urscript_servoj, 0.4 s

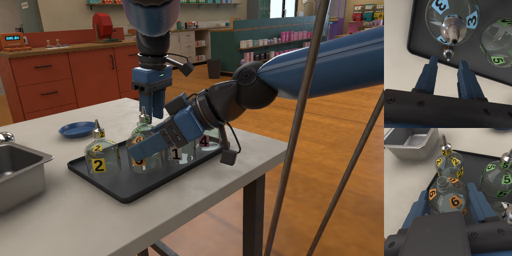R joints -48 -2 77 35 -17 -39, 395 188 74, 45 75 -48, 86 -52 0, 64. L joints -11 24 61 -6 -81 52, 589 138 66, 10 9 -99, -64 77 1, 35. Torso joints 802. Base. Camera -109 254 282, 90 -28 -34, -32 -95 -5
servoj([-0.8361, -0.0408, 1.3444, 0.6034, -0.2960, -0.6763]) # right
rq_move(81) # right
servoj([-0.1995, 0.4265, 1.0592, -0.1103, -1.4086, 0.9049]) # left
rq_move(159) # left
set_torso([0.802])
set_base([0.000, 0.000, 0.0000])

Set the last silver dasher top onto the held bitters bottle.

servoj([-0.8361, -0.0414, 1.3454, 0.6049, -0.2956, -0.6779]) # right
rq_move(108) # right
servoj([-0.1997, 0.4233, 1.0474, -0.1131, -1.3900, 0.9431]) # left
set_base([0.000, 0.000, -0.0004])
